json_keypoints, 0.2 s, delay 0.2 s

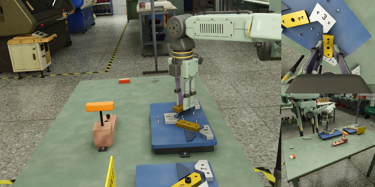R 551 105 70, -1 0 -100, 66 -76 0, 28. Base. Camera 632 1030 446, 6 -94 -34, -100 -4 -7
{"arm": {"points": [552.0, 105.3, 189.8, 535.5, 123.6, 69.9, 567.0, 87.2, 69.7]}, "base": [0.0, 0.0, 0.000]}

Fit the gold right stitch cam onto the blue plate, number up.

{"arm": {"points": [551.9, 105.2, 175.8, 538.6, 119.9, 55.9, 563.8, 90.8, 55.7]}, "base": [0.1, 0.0, 0.000]}
